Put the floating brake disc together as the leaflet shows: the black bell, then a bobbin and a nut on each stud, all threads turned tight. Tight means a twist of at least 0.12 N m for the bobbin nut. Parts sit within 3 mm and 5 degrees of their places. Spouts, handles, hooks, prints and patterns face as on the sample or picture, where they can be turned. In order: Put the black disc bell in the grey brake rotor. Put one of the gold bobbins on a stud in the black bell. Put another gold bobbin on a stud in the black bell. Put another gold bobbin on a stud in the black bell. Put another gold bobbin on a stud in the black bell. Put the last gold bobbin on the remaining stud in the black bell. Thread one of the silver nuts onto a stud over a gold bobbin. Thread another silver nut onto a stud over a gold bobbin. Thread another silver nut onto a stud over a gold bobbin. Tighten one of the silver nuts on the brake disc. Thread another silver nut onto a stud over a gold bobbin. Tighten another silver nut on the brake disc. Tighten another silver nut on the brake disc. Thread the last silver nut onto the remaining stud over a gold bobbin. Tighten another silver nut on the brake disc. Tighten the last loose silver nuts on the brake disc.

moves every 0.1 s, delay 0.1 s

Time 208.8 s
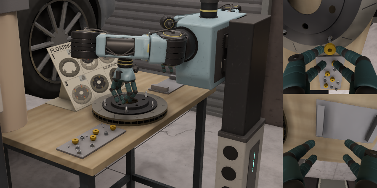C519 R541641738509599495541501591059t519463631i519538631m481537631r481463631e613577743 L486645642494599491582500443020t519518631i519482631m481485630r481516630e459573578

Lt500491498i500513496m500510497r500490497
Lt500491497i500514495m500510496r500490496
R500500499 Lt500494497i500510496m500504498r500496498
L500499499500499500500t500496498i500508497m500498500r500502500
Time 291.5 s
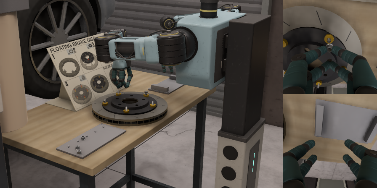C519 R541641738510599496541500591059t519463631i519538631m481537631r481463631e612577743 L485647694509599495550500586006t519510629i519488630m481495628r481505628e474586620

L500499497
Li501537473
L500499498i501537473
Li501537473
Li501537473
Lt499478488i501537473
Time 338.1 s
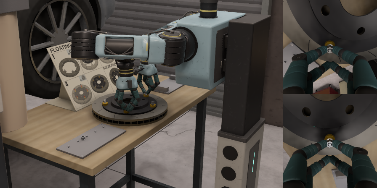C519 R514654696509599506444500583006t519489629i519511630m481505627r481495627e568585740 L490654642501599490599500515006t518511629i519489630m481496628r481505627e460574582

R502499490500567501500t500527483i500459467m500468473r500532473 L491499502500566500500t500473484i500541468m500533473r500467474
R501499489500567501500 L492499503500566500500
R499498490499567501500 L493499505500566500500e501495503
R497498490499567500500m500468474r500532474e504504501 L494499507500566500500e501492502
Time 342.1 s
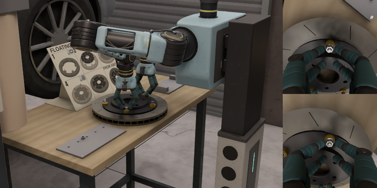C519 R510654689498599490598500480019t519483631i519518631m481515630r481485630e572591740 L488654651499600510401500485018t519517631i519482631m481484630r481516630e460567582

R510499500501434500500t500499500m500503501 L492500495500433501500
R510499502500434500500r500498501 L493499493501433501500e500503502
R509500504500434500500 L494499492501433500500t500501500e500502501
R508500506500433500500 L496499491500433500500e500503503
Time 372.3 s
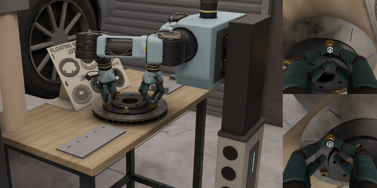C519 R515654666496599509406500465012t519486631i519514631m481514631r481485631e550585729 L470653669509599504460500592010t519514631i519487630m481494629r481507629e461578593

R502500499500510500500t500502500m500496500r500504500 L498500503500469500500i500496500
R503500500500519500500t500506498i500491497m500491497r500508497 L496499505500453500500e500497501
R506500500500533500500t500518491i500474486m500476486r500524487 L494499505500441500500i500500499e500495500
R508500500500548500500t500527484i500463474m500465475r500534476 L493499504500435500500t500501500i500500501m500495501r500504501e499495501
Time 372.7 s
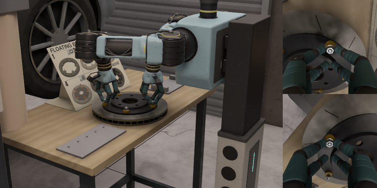C519 R516654666499599510401500486008t519488631i519512631m481506629r481493629e550586728 L468654671506599508421500561016t519516631i519484630m481491628r481510629e461577593

R509500498500559500500t500523486i500467478m500474481r500526482 L492499503500434500500i500499501m500493502r500505502e501496501
R510499497500564500500t500522488i500467479m500475484r500525484 L492499501501433500500m500493502r500505502e500497501
R509499495500565500500 L492499499501433500500e501496503
R508499493500566500500t500523488i500465477m500474482r500526482 L492500497500433500500m500497501r500503501e501496504
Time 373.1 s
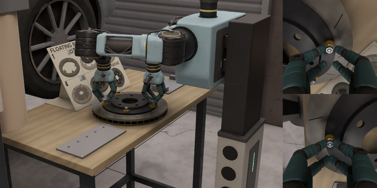C519 R520654666506599508419500558007t519489630i519512631m481504628r481494628e551591728 L465653672498599510402500482017t519517631i519483631m481485630r481515630e461576593

R507499492500566500500 L492500495500434500500e501497504
R506499491500566500500 L493499494500433500500e501498504
R504499490500565500500t500522488i500466478m500475483r500525483 L495499492500433500500e501499504
R502499490499565500500 L497499491500433500500e501498503
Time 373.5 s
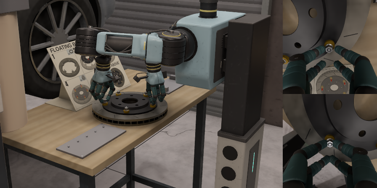C519 R521654663511599502487500599007t519489630i519512631m481504628r481494628e553596728 L462654670491599506446500416017t519517631i519483631m481484631r481517631e461575594

R500499490499565500500t500521489i500467479m500476484r500524484 L499499490500433500500m500499500
R498499490500566501500 L501499490500433500500
R496499491500566500500 L503499490500433500500
R495499492500566500500 L504500490500434500500e501501503
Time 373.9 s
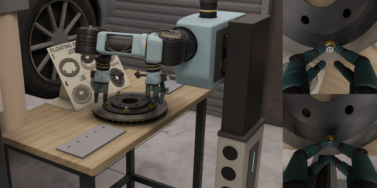C519 R520654659508599493563500577007t519489630i519512631m481504628r481494628e555600728 L461653666490599497526500404017t519517631i519483631m481483631r481517631e461575595

R493499493500565500500 L506500491500434500500e501500504
R492499495500565501500 L507499492500433500500e501499504
R492499497500565501500 L509499493500433500500
R492499498500566501500 L510499495500433500500
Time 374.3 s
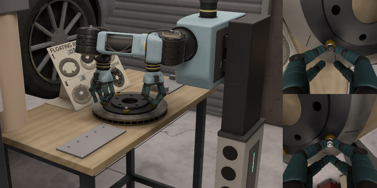C519 R517654658501599490600500507007t519489630i519511631m481504628r481494628e557605728 L464653664496599491589500454017t519517631i519483631m481483631r481517631e462575596

R492499500499566500500 L510500497500433500500
R492499502499566500500i500468480r500524485e505510498 L510500499500433500500e500502501
R493499504500565500500e504511496 L510499501500434500500e500500501
R494499505500565500500 L510499503500434500500e500501500
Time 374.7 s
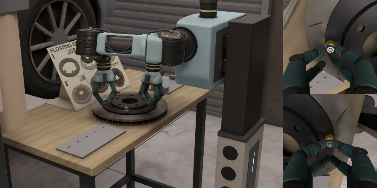C519 R514654659493599492573499432007t519489630i519511631m481504628r481494628e559609726 L467654663504599490594500535017t519517631i519483631m481483631r481517631e462576595

R495499505500559501500e502508495 L508499504500440500500e500501500
R497499505500549501500m500477485e502511493 L506499504500451500500
R499499503501533500500t500521489i500469480r500523485e501510494 L504499503500467500500
R499499501500517500500 L502499501500483500500
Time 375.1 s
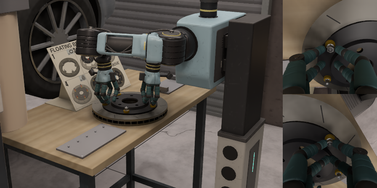C519 R513654661490599497520500402007t519489630i519511631m481504628r481494628e561613724 L470653665509599494555500584017t519517631i519483631m481483631r481517631e461576595

hold
hold
R500499498501500500500 L500500499500500500500
hold
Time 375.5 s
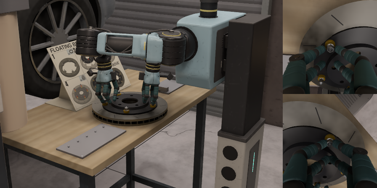C519 R513654662490599498514499401007t519489630i519511631m481504628r481494628e561614724 L470653665509599495550500587017t519517631i519483631m481483631r481517631e461576595

hold
hold
R500498499500499500500t500511496i500483492m500488494r500513494 L501499499500501500500t500495500i500505500m500504500r500495500
R501498498500496500500t499500500i500501500m500499500r500499500 L501499499500502500500
R501499497500488501500t500498500i500502500m500502500r500498500 L501499499500504500500i500505500m500504500
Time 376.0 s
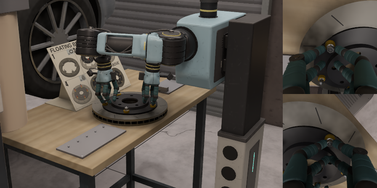C519 R513654662490599498514500401007t519488631i519512631m481505628r481494628e561614724 L470653665509599494550500586014t519515631i519485631m481484631r481515631e461576595

R502499496500478501500t500496500i500504500m500504500r500496500 L500500498500506500500t500501500i500504500m500504500r500496500
R503499494501461500500t500497499 L499500497500515500500t500494497i500509496m500507497r500492497
R505500493501447500500 L498500496501525500500t500482491i500526486m500524487r500476487
R506500493501438500500 L497500495501541500500t500472484i500537473m500535475r500465474
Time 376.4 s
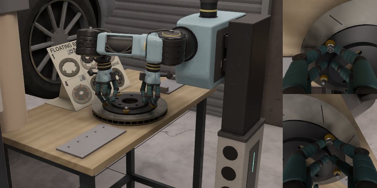C519 R513654660490599495546500411015t519484631i519515631m481508629r481490629e560611725 L469653665508599493561500579009t519514631i519489631m481490630r481509630e461576595

R508500494500435500500 L495499495500554500500t499471483i500538471m500533475r500468474e501498504
R509499495500433500500i500501500m500504501r500498501 L493499495500562501500t499471483i500539470r500468475e501497505
R510499497500433500500t500500501m500506502r500495502 L492499496500565501500i500539469m500532475r500468474e501496504
R511500498500433500500t500499501i500501500m500507502r500494502 L491499498500566500500
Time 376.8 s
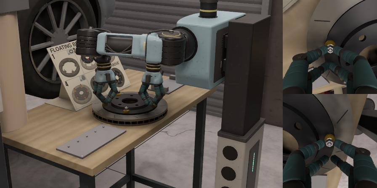C519 R516654658497599490596500472017t519484630i519516631m481510629r481489629e558606728 L467654663503599490597500525006t519512630i519490630m481495627r481504628e462575596

R511500500501434500500i500501500 L491499500500566500500t500472483
R510500502501434500500 L492499502500566500500
R509499504500433500500m500502501r500498501 L492499503500566500500i500539470m500531476r500469475e500497500
R508499506500433500500 L494499505500566500500
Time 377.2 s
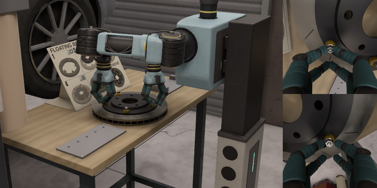C519 R520654658505599491585500552018t519483631i519517631m481516631r481484630e555601728 L463654664495599491584500446006t519512630i519490630m481495627r481504627e462576596

R506499507500433500500 L495499506500566500500
R504500508501434500500r500499500 L497499507500566500500
R502500509501434500500 L498499507500566500500e499500497
R500500509501434500500 L500499508500566500500t500473484e500497499
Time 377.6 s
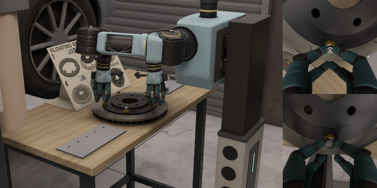C519 R522654661510599498519500598018t519483631i519517631m481517631r481483631e553596729 L461654667490599498518500402006t519511630i519489630m481495627r481504627e461575595

R499500508500433500500 L502499508501566500500
R497500507500433500500 L504499507501566500500
R495499507500433500500 L505499506500566500500i500539470m500530477r500470476
R493499506501434500500 L507499505500566501500e499503498
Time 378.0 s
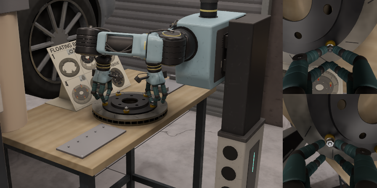C519 R521654665508600506440500580018t519483631i519517631m481517631r481483631e551591729 L462654670492599506440500420006t519511630i519489631m481495627r481504627e461576594

R492499504501434500500 L508499504500566501500e500502498
R492500502501434500500 L509499502500566500500t500474485e500501500
R491500500500433500500 L509499500500566500500e499504499
R491499498500433500500 L509498498500566500500e500504499
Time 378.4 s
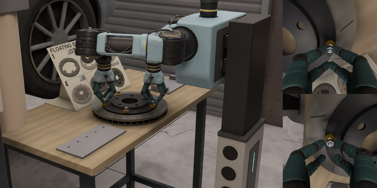C519 R518654667501599510401500511018t519483631i519517631m481517631r481483631e550586729 L465654672499599510401500489006t519511630i519489631m481494627r481504627e461576593

R491499496500435500500 L509499496500566500500e500505500
R493499496501445500500 L508499494500566500500e500503501
R496500496501458500500 L507499493500564500500e500502501
R498500497500476500500 L506498493500554500500
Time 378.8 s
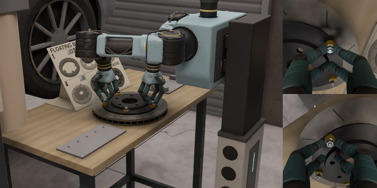C519 R514654666494599508420500440018t519483631i519517631m481517631r481483631e549583729 L469654671507599508424500565006t519511630i519489631m481494627r481504627e461578593

R500500498500489500500 L504498494500541500500
R500499499 L502499496500524500500
L501499498500511500500
hold
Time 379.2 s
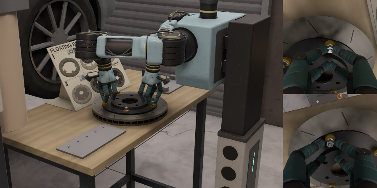C519 R514654665493599507430500428018t519483631i519517631m481517631r481483631e549582729 L470654669510599504461500592006t519511630i519489630m481494627r481504627e461578593

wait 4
R501500500
hold
hold
hold
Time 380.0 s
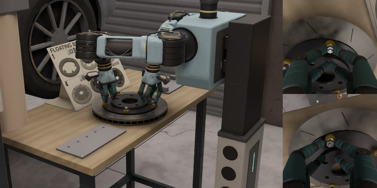C519 R514654665493599507430500429018t519483631i519517631m481517631r481483631e549582729 L470654669510599504463500593006t519511630i519489630m481494627r481504627e461578593

R500500499500501500500t500505500i500495500m500494500r500505500 L500498499500499500500t500486494i500522488m500517490r500484490
R500500499500502500500 L500498499500496500500t500499500i500499500m500499500r500499500
R500499500500504500500t500505500 L500499500500488500500t500502500i500498500m500498500r500502500
R501499500500507500500t500504500i500496500m500496500r500505500 L499499502500478500500t500504500i500496500m500496500r500504500
R502499501500515500500t500511495i500483492m500483492r500516493 L497499503500461500500e500497500
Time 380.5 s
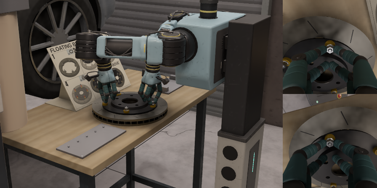C519 R514654666493599508427500432011t519487632i519514631m481511631r481487631e549583729 L470654670509599505452500588012t519514630i519486631m481492628r481507628e461578593

R504500501500525500500t500522488i500468480m500469480r500530481 L495499505500446500500
R506500502500541500500t500524485i500465476m500468477r500531478 L494499505500437500500
R508499502500554500500t500520489i500470482m500477484r500523485 L493500504500434500500i500498500m500496502r500505502e499497501
R510499501500562500500t500519490i500472483m500478485r500521486 L492499502501433500500e500496500
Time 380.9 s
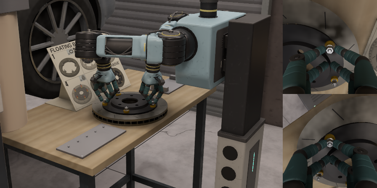C519 R516654667497599510404500471007t519489630i519511630m481504628r481494628e549584728 L467654672504599509406500534016t519516630i519484631m481490628r481509628e461577593

R510499499500565500500t500520489i500470481m500477484r500523485 L491499500500433500500e501494503
R510499497500566500500t500521489i500469480m500475483r500524484 L491499497500433500500t500501500i500499500m500496501r500504501e501494504
R510499496500566500500 L492500496500433500500i500499500m500496501r500504501
R509499494500566501500 L493499494500433500500m500496501r500504501
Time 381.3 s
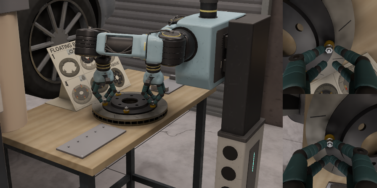C519 R519654666505599509413500549007t519489630i519511630m481504628r481494628e550590728 L463654671495599509412500453018t519517630i519483631m481485630r481514630e461575593

R507499493500566500500 L494499492500433500500r500503501
R505499491500566500500 L496499491500433500500t499501501m500498501e501499505
R504499491499566500500 L498500491500433500500r500502501e501499505
R502499490499565501500 L500500490500432500500e501499504
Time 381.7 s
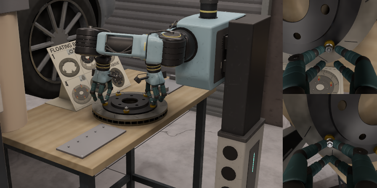C519 R521654663510599502476500597007t518489630i519511630m481504628r481494628e552594728 L461653669490599503475500403019t519518631i519482631m481483631r481517631e461575594

R500499490500565500500 L501500490500432500500e501499503
R498499490500566500500 L503499490500433500500e501501505
R496499491500566500500 L505499491500433500500e501500504
R495499492500566501500 L507499492500433500500
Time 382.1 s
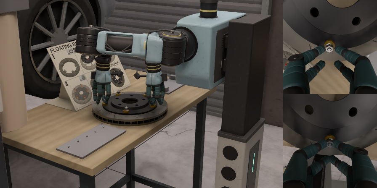C519 R521654660509599494555500584007t518489630i519512630m481504628r481494628e554599728 L462654665492600495555500417019t518518631i519482631m481482631r481518631e462574595

R494499493500566500500 L508500493500433500500
R492499495499566500500 L509500495500433500500
R491499497499566500500 L510500497500433500500e501502502
R491499499500565501500 L511499499500433500500e500502501
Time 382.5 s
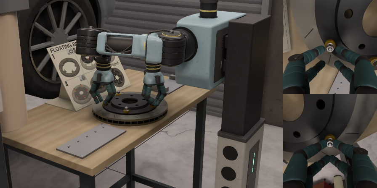C519 R518654658502599489599500517007t519489630i519512630m481504628r481494628e557604728 L465654663499599490599500485019t518518631i519482631m481482631r481518631e462576595

R491499501500565500500e503507498 L511499501500433500500e500500501
R492499503500565500500e506514496 L510499503500433500500e500501500
R493499504500566500500 L508499505500435500500e500502499
R494499506500566500500 L507499505500445500500e500502498
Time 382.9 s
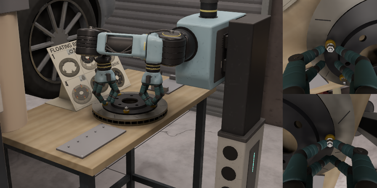C519 R514655659494599491580500440007t519489630i519511630m481504628r481494628e559609727 L468654664506599492578500563019t518518631i519482631m481482631r481518631e462576595

R495498507500564500500e503510496 L505500504500458500500e500501499
R497498506500554500500e503512494 L504500502500476500500
R499499505500541500500 L502499501500489500500
R500499503500524500500 L501499500
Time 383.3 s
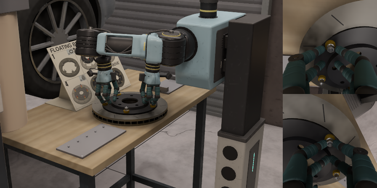C519 R513655661490599497524499403007t519489630i519511630m481504628r481494628e561613725 L470654665509599495549500587019t518518631i519482631m481482631r481518631e461576595

R501499501501511500500
hold
hold
R501498499500500500500
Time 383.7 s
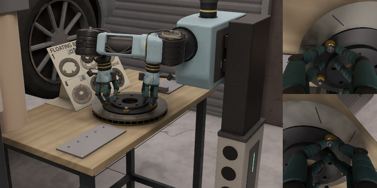C519 R512655662490599499514500401007t519489630i519511630m481504628r481494628e561614724 L470654665509599495548500588019t518518631i519482631m481482631r481518631e461576595

Rt500515492i500476486m500481488r500519489 Lt500494500i500504500m500505500r500494500
R501499499500499500500t500505498i500491497m500493497r500507497 L501499500500501500500
R501499499500496500500t500499500i500501500m500501500r500499500 L501499500500502500500t500494500i500504500m500505500
R502499498500489500500t500497500i500503500m500503500r500497500 L501500499500504500500t500499499i500504500m500505500r500496499
R502499497500478500500t500497500i500504500m500504500r500496500 L501500498500507500500t500498499i500501500m500501500r500498499
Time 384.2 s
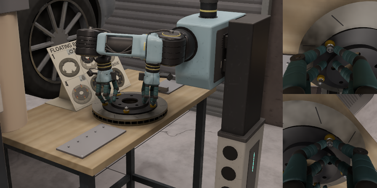C519 R513654661490599498517500401010t519487631i519513631m481506629r481493629e561614724 L470654666509599495549500587011t518513632i519486631m481487631r481512631e461576595

R504499495500461500500 L500500497500515500500t500489496i500513495m500513495r500486494
R505499493501447500500 L499499496500525500500t500480491i500525486m500524486r500475486
R507500493501438500500m500505501r500496501 L496499495500541500500t500474485i500535477m500533477r500467477
R508500493500435500500t500499500i500501500m500506501r500495501 L494499494500554500500t500477487i500532480m500527482r500474482e501498504
